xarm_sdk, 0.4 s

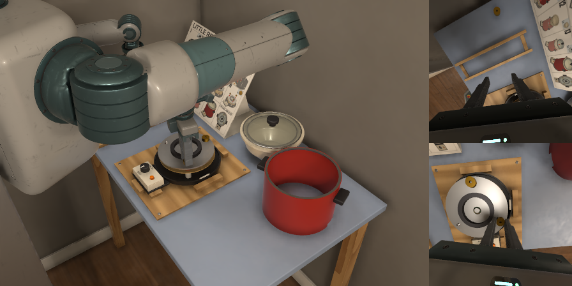R 472 -19 99, 0 -1 -100, -54 -84 1, 23. L 583 270 149, 0 0 -100, 81 -58 0, 64. Base. Camera -251 -666 961, 62 46 -64, 58 -81 -2
right.set_servo_cartesian([471.7, -19.2, 98.9, 179.4, -0.2, -32.9])
right.set_gripper_position(154)
left.set_servo_cartesian([583.0, 270.3, 149.1, 179.8, -0.3, 54.4])
left.set_gripper_position(422)
base.move(0.0, 0.0, 0.0)

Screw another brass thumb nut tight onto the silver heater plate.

right.set_servo_cartesian([471.8, -18.5, 99.1, 179.4, -0.2, -35.2])
right.set_gripper_position(1)
left.set_servo_cartesian([583.4, 270.2, 148.8, 179.9, -0.2, 54.4])
